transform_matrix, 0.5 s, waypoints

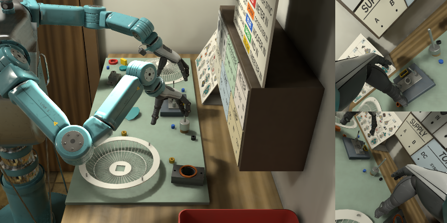R 541 -281 954, 0 0 -100, 97 26 0, 96, tips 15 -12 123, 21 106 124, 4 106 125. L 624 -5 945, 1 0 -100, -97 23 -1, 96, tips 16 13 123, 24 -106 124, 7 -106 125. Base. Camera 246 -1315 1671, 23 81 -54, 96 -26 1
right matrix: -0.257 0.966 0.000 0.541 0.966 0.257 -0.001 -0.281 -0.001 0.000 -1.000 0.954; gripper: 0.096; thumb: 0.015 -0.012 0.123; index: 0.021 0.106 0.124; middle: 0.004 0.106 0.125
left matrix: -0.230 -0.973 0.013 0.624 -0.973 0.230 -0.001 -0.005 -0.002 -0.013 -1.000 0.945; gripper: 0.096; thumb: 0.016 0.013 0.123; index: 0.024 -0.106 0.124; middle: 0.007 -0.106 0.125
base: 0.000 0.000 0.000

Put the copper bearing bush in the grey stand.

right matrix: -0.257 0.966 0.001 0.541 0.966 0.257 -0.002 -0.281 -0.002 0.000 -1.000 0.954
left matrix: -0.091 -0.996 0.003 0.615 -0.996 0.091 0.004 0.078 -0.005 -0.003 -1.000 0.920; gripper: 0.065; thumb: 0.016 -0.003 0.124; index: 0.024 -0.080 0.125; middle: 0.007 -0.084 0.125
